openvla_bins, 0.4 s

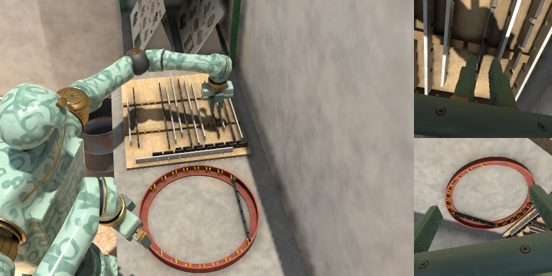R -186 213 971, 11 48 87, -80 -48 36, 110. L 34 -106 1576, -3 69 73, 98 -11 15, 17. Base. Camera 1176, 3 -68 -74

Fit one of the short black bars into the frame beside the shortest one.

128 128 128 128 128 128 255 118 95 166 130 128 128 39 128 128 128
